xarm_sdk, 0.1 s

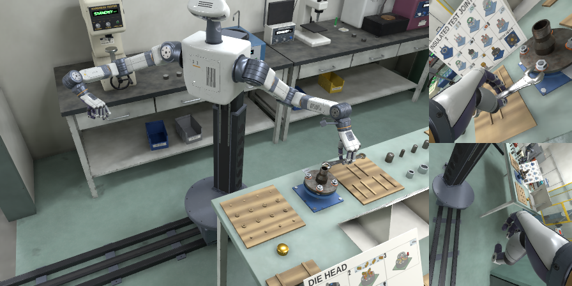R 439 -420 993, 24 9 -97, -36 93 0, 22, tips 16 21 107, 17 72 108, 7 44 74, -10 40 66, -22 39 60. L 19 664 908, 0 -1 -100, -59 -81 1, 15, tips 14 -33 124, 24 -62 125, 6 -63 125, -10 -43 56, -22 -42 51. Base. Camera 1307 775 1906, -67 -41 -61, -52 85 -1
right.set_servo_cartesian([439.4, -420.4, 993.3, -179.7, 14.6, -158.9])
right.set_gripper_position(194)
right.move_thumb(16.2, 21.1, 106.5)
right.move_index(16.6, 72.3, 107.7)
right.move_middle(6.5, 43.7, 74.1)
right.move_ring(-9.9, 40.1, 66.1)
right.move_little(-21.7, 38.6, 59.6)
left.set_servo_cartesian([18.6, 664.2, 908.4, 179.7, -0.1, -36.2])
left.set_gripper_position(129)
left.move_thumb(14.2, -33.0, 124.3)
left.move_index(23.6, -62.4, 124.7)
left.move_middle(6.2, -62.8, 124.9)
left.move_ring(-9.9, -43.1, 55.8)
left.move_little(-21.7, -41.7, 50.5)
base.move(0.0, 0.0, 0.0)

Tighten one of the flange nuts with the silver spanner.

right.set_servo_cartesian([439.4, -420.7, 993.2, -179.7, 14.6, -158.9])
right.set_gripper_position(195)
right.move_thumb(16.2, 21.5, 107.0)
right.move_index(16.6, 72.9, 107.7)
right.move_middle(6.6, 43.8, 74.2)
right.move_ring(-10.0, 40.0, 66.0)
right.move_little(-21.4, 38.6, 59.5)
left.set_servo_cartesian([18.7, 664.2, 909.1, 179.6, -0.1, -36.4])
left.set_gripper_position(1)
left.move_thumb(16.9, -55.1, 116.2)
left.move_index(21.6, -51.3, 121.1)
left.move_middle(5.9, -53.4, 121.0)
left.move_ring(-10.0, -43.3, 55.7)
left.move_little(-21.2, -41.3, 51.4)
base.move(-0.1, 0.1, 0.0)
